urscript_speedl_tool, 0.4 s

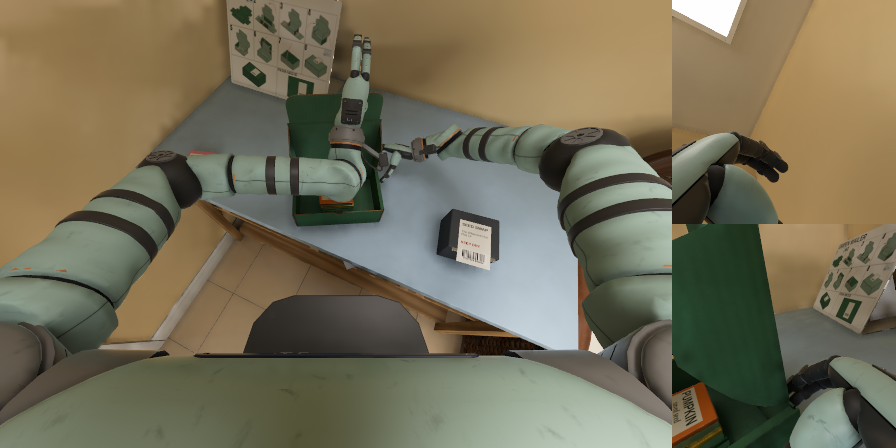R 109 524 415, -64 58 -50, -61 0 79, 66, tips 13 0 105, 18 79 105, 3 79 105. L 45 251 431, 11 0 99, -1 100 1, 66, tips 13 0 104, 17 -78 105, 3 -79 105. Base. Head 0 57. Camera 1339, 0 91 42, 100 0 0

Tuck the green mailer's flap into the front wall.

speedl(in_tool([0.004, -0.002, 0.004, 0.02, 0.00, -0.02]), a=5) # right
rq_move(46) # right
set_thumb([0.000, 0.000, 0.000]) # right
set_index([0.000, 0.000, 0.000]) # right
set_middle([0.000, 0.000, 0.000]) # right
speedl(in_tool([0.009, 0.010, -0.046, 0.00, 0.00, 0.00]), a=5) # left
rq_move(46) # left
set_thumb([0.000, 0.000, 0.000]) # left
set_index([0.000, 0.000, 0.000]) # left
set_middle([0.000, 0.000, 0.000]) # left
set_base([0.000, 0.000, 0.000])
set_head([0.00, 0.00])
